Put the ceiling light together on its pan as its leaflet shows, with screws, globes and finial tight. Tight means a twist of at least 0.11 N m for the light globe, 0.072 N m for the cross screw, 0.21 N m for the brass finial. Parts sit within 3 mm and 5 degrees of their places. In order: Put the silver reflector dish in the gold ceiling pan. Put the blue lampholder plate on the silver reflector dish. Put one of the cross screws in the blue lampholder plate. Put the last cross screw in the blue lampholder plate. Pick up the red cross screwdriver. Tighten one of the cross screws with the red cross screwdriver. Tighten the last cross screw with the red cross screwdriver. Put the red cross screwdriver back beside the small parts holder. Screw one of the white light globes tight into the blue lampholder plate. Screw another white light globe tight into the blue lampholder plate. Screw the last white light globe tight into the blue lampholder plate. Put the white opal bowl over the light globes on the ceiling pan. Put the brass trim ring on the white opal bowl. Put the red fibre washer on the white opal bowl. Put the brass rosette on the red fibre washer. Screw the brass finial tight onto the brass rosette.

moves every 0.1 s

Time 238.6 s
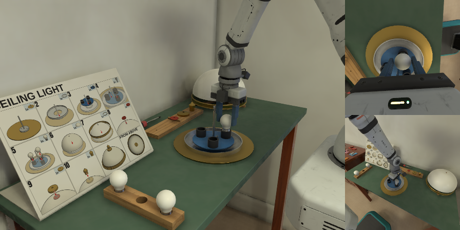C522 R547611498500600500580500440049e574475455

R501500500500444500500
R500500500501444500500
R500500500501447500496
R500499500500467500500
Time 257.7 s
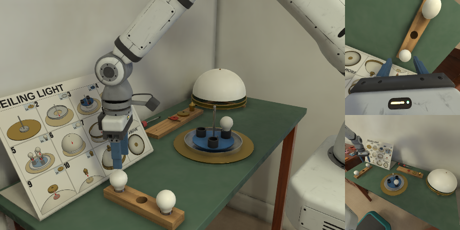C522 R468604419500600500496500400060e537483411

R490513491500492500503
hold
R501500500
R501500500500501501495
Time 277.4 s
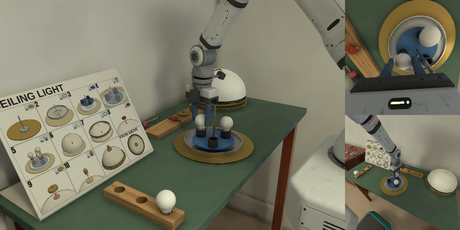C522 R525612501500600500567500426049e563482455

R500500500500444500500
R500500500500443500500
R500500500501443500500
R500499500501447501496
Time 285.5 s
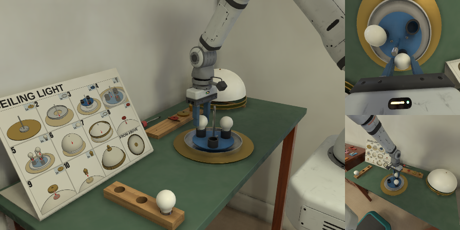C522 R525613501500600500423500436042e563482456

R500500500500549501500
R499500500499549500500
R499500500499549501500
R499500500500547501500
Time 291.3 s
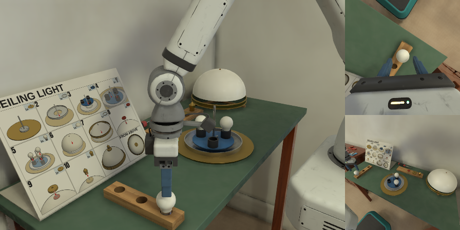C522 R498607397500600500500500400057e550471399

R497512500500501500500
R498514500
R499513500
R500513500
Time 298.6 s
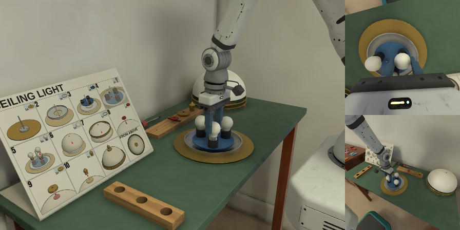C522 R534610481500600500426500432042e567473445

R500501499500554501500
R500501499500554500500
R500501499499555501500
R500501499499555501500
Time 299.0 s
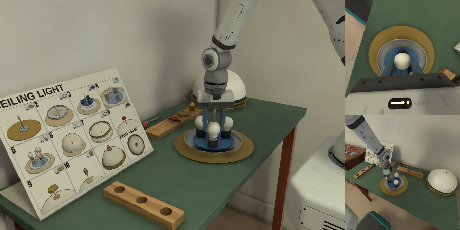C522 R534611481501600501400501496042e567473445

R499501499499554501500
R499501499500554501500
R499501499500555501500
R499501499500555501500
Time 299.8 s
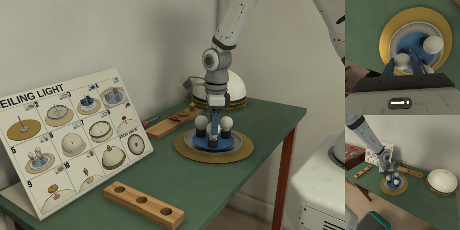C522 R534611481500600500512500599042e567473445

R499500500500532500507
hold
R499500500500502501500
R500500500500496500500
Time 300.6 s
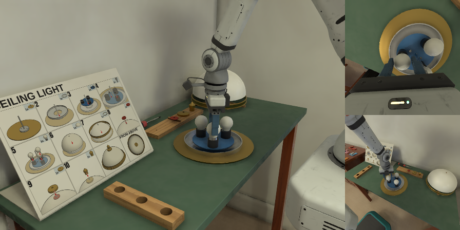C522 R534611481500600500486500599049e567473446

R500500500500444500500
R500499500500444500500
R500499500500443500500
R500500500500443500500
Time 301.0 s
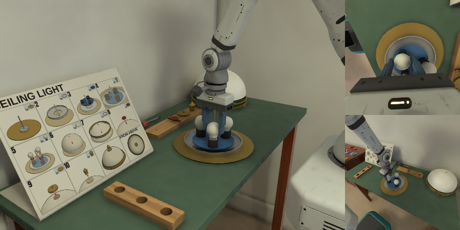C522 R533611481500600500417500556049e567473445

R500500500500444500500
R500500500500444500500
R500500500501443500500
R501500500501443500500
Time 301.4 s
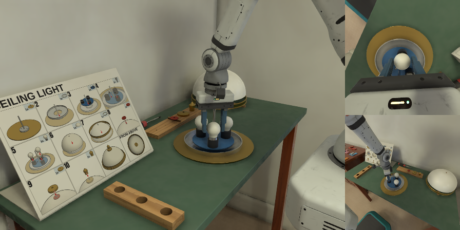C522 R533611481500600500403500475049e567473446

R501499500500444500500
R500499500500444499500
R500500500500443499500
R500500500500443500500
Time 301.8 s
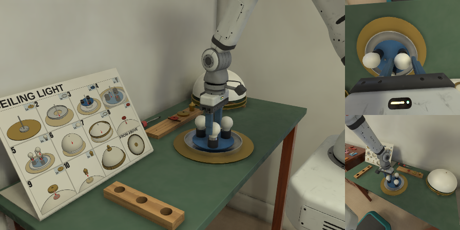C522 R533611481500600500445500416049e567473445

R500500500500444500500
R500500500500444500500
R500500500500443500500
R500500500501443500500
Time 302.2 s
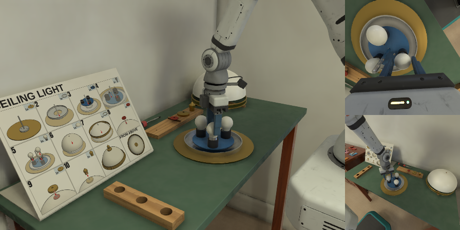C522 R533611481500600499536499407049e567473446

R500500500501444500500
R500500499500444500500
R500500500500444500500
R500499500500444500500
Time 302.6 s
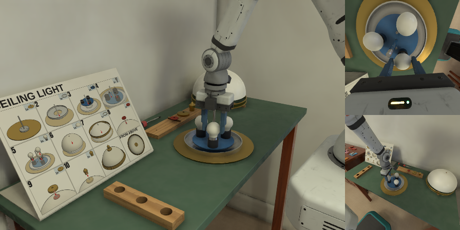C522 R533611481500600500594500465049e567473446

R500499500500443500500
R500500500500447500496
R500500500500467500500
R500500500500488500500
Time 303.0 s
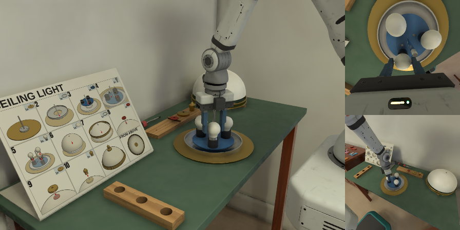C522 R533611481500600500595500531049e567473446

hold
R501500500500500500496
hold
R500500500500500500496
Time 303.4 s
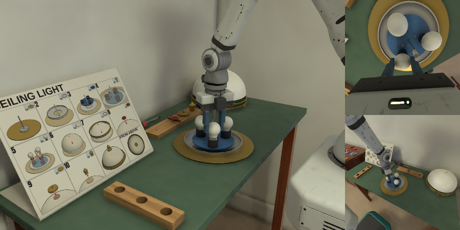C522 R534611481500600500593500536042e567473446

hold
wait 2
R500500500500524500500
R500500500500547500500
R500500500500556500500
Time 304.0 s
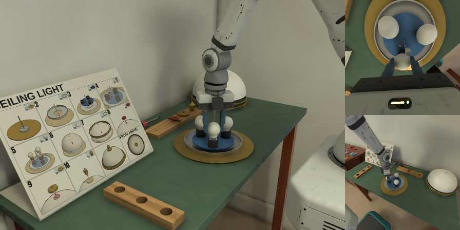C522 R534611481500600500600500502042e567473446

R500500500500556500500
R500500500500556500500
R499500500500557500500
R499500500500557500500
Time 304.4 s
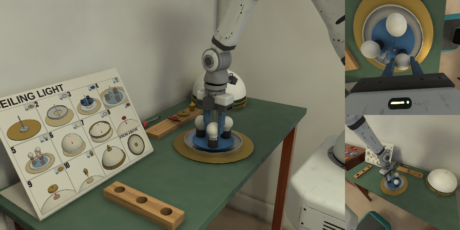C522 R534611481500600500576499435042e567473446

R499500500500556501500
R499500500500556501500
R499500500500557500500
R499500500500557500500
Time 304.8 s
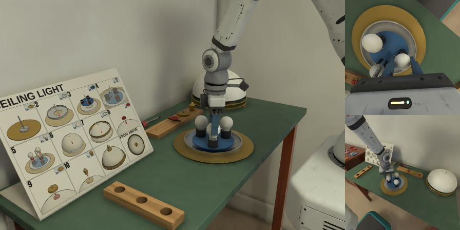C522 R534611481500600500502500400042e567473446

R499500500500557500500
R499500500500556501500
R499500500500556501500
R499500500500557501500
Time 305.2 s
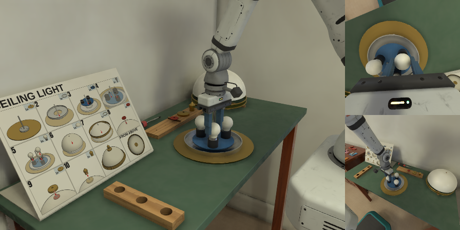C522 R534611481500600500426500432042e566473446

R500500500500557500500
R500500500500556501500
R500500500500556501500
R500500500500557500500
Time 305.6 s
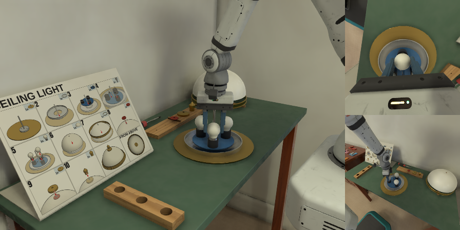C522 R534612481500600500400500510042e566473446

R500500500499557501500
R500500500500556501500
R500500500500556500500
R500500500500557500500
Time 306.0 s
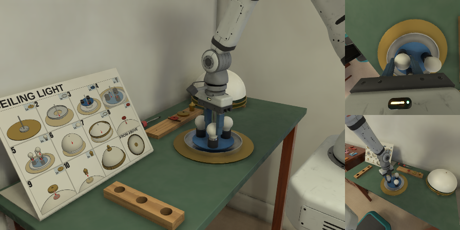C522 R534612481501600500441500581042e566473446

R500500500500557501500
R500500500500556501500
R500500500500552500514
R500500500500533500507
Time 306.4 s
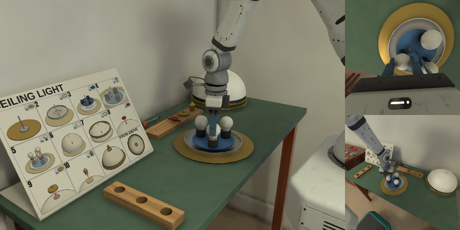C522 R534612481500600500521500598042e566473446

R500500500500513500500
hold
R500500500500496500500
R500500500500476500500
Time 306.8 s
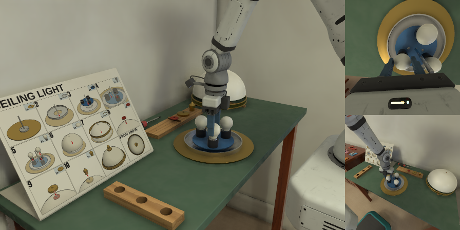C522 R534612481500600500538500592049e566473446

R500499500500455500500
R500499500500445500500
R500500500500444500500
R500500500500444500500
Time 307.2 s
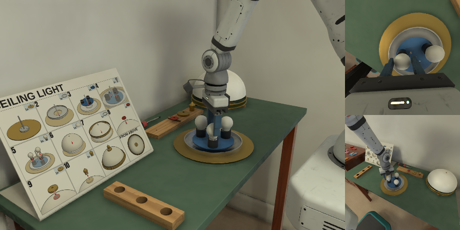C522 R534612481500600500466500594049e566473446

R500500500500443500500
R500500500500443500500
R500500500500444500500
R500500500500444500500
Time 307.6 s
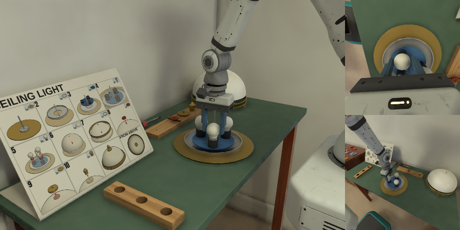C522 R533612481500600500407500537049e566473446

R500499500501443500500
R500499500501443500500
R500500499500444500500
R500500499500444500500
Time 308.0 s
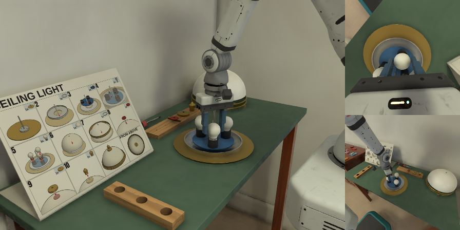C522 R533612481500600500411500455049e566473446

R501500500500443499500
R501500500500443499500
R500500500500444500500
R500500500500444500500
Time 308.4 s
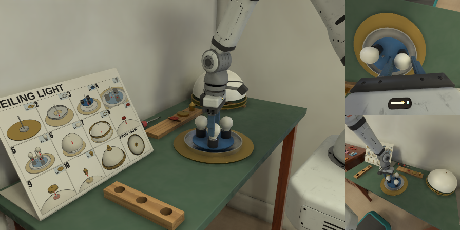C522 R533612481500600500474500403049e566473446

R500499500500444500500
R500500500500443500500
R500500500501443500500
R500500500501444500500
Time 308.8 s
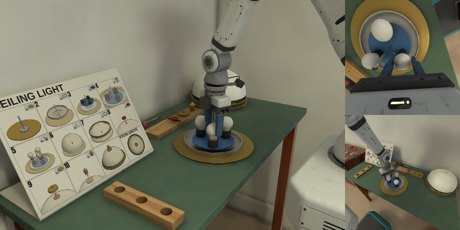C522 R534612481500600500555500417049e566473446

R500499500500444500500
R500500500500443500500
R500500500500443500500
R500500500500444500500
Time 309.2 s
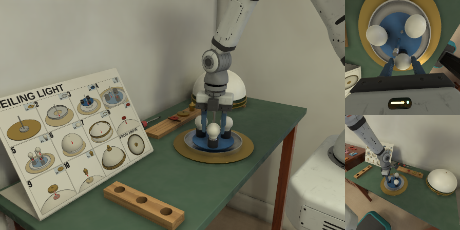C522 R533612481500600500599500486049e566473446

R500499500500448500496
R500500500501467500500
R500500500501488500500
R500500500500498500500
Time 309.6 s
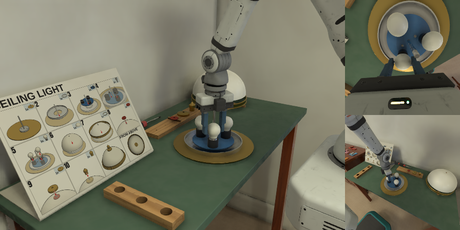C522 R533612481500600500594500535049e566473446

hold
hold
R500500500500500500496
hold
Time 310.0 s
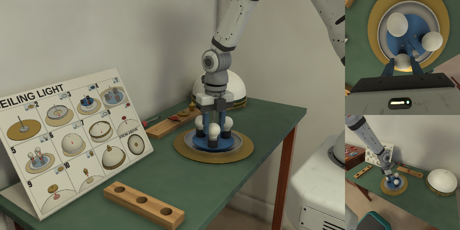C522 R534612481500600500593500536043e566473446

hold
R500500499500500500496
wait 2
R500500499500524500500
R500500500500547500500
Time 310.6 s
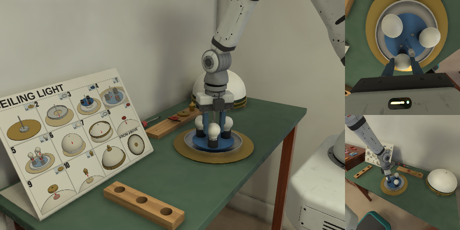C522 R534612481500600500597500523042e566473446

R500500499500556500500
R500500499500557501500
R500500499500557501500
R499500499500557501500
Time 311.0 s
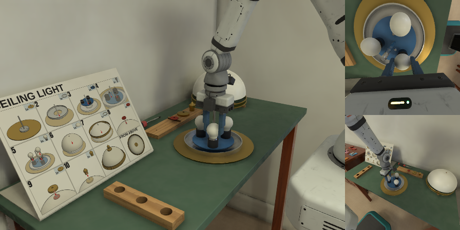C522 R534612481501600500575500434042e566473446

R499500500500556501500
R499500500500556501500
R499500500500556501500
R499500500500557501500
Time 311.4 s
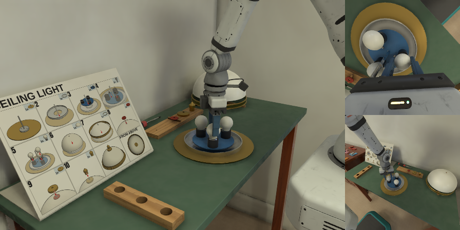C522 R534612481501600500502500400042e566474446

R499500500500557501500
R499500500500556501500
R499500500500556501500
R499500500500557501500
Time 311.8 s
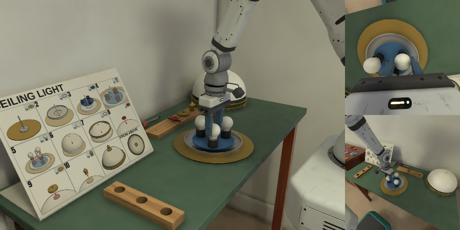C522 R534612481500600500426501432042e566474446

R499500500500557501500
R499500500500556501500
R499500500500556501500
R499500500500557501500
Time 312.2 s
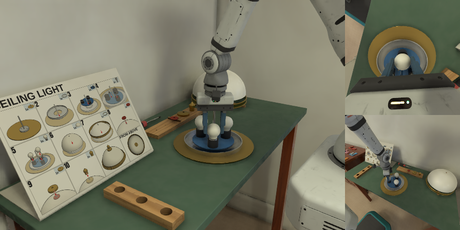C522 R534612481501600500400501499042e566474446

R500500500500557501500
R500500500500556501500
R500500500500556501500
R500500500500557501500
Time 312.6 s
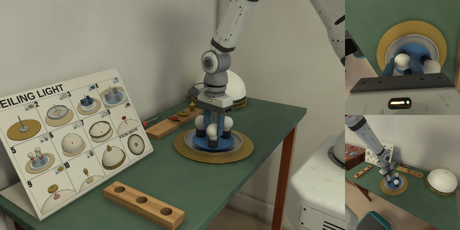C522 R534612481501600500441501581042e566474446

R500500500500557501500
R500500500500557501500
R500500500500556501500
R500500500500552500514
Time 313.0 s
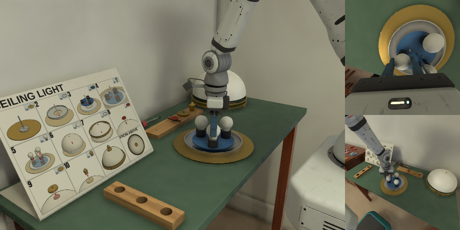C522 R533613481500600500521500598042e566474446

R500500500500533500506
R500500500500512500500
hold
R500499500500500500496
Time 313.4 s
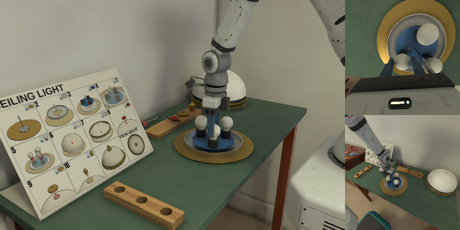C522 R533613481500600500540500592048e566474446

hold
R500500500501496500500
R500500500501478500500
R500500500500459500500
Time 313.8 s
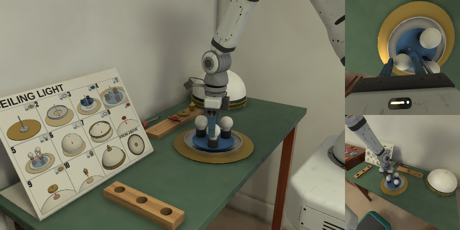C522 R533613481500600500519500598051e566474446

R500500500500449500500
R500500500500447500500
R500500499500447500503
R500499500500447500500
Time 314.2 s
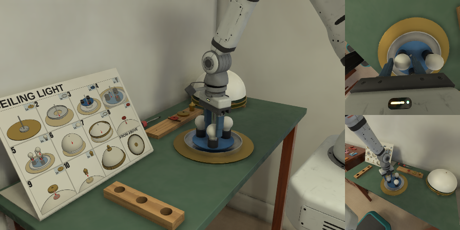C522 R533613481500600500452500588051e566474446

R501499500500447500500
R501500500500448500496
R500500500500448499500
R500500500501447499500
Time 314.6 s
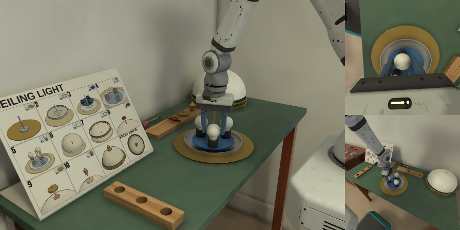C522 R533612481501600500402501519050e566474446

R500500500500447500500
R500500500500447500500
R500500500500447500500
R500500499500447500500
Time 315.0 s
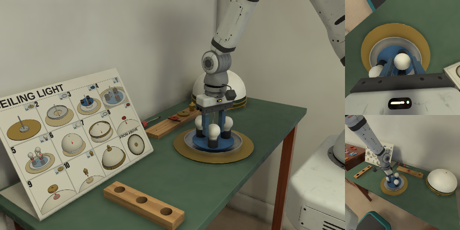C522 R533613481500600500418500443050e566474446

R500499500500448500503
R500499500500448500500
R500500500500447500500
R500500500501447500496
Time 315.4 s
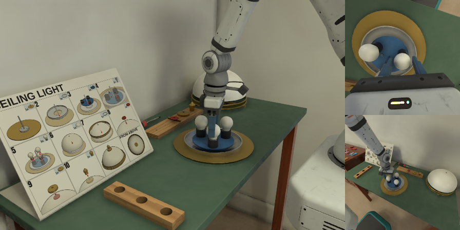C522 R533613481500600500482500402053e566474446

R500500500501447500500
R500500500500451500496
R500500500500469500496
R501500500500489500496
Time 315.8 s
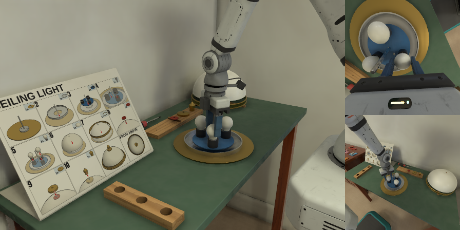C522 R533613481500600500538500408043e566474446

R501499500500498500496
hold
R500499500500500500496
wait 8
R500499500500521500500
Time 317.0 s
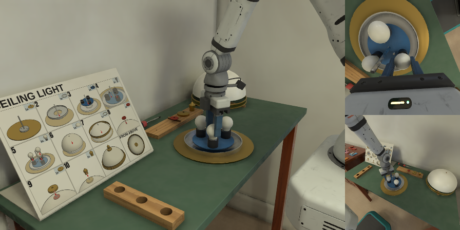C522 R533613481500600500539500408042e566474446

R500499500500541500500
R500499500500548500500
R500499500500549500500
R500499500500549500500
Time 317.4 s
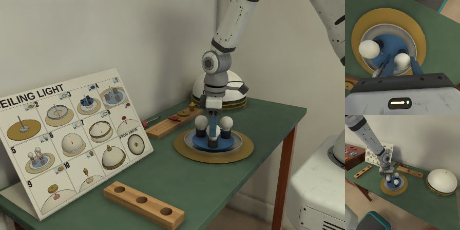C522 R533613481500600500474500404042e566474446

R500499500500549500500
R500499499500549500500
R500499499500549500500
R500499499499549500500
